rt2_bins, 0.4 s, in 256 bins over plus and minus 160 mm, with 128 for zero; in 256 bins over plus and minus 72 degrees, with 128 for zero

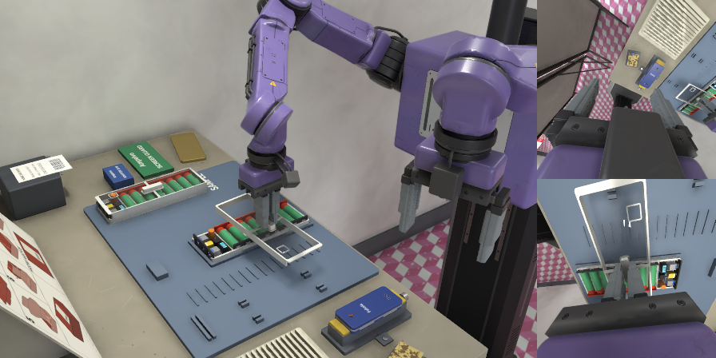R 514 -133 877, 0 0 -100, 100 2 0, 11. L 522 256 1067, 0 0 -100, 27 -96 0, 94. Base. Camera 1071 599 1505, -52 -68 -51, -79 61 0

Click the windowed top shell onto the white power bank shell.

0 128 115 128 128 128 76 255 128 128 128 128 128 128 0 128 128 128
